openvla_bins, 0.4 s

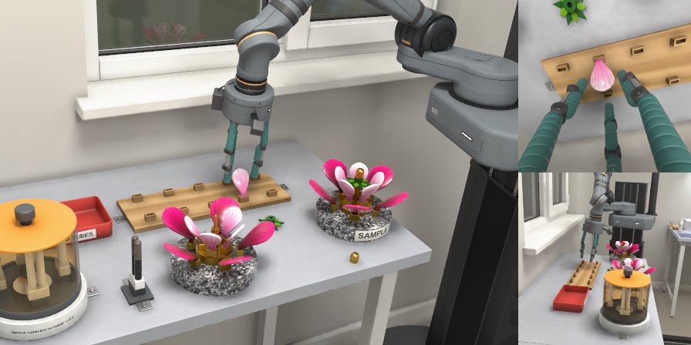R -46 -7 1438, -14 82 56, -54 41 -73, 59. Base. Camera 746, 7 -88 -47

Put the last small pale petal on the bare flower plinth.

128 128 128 128 128 128 67 128 128 128
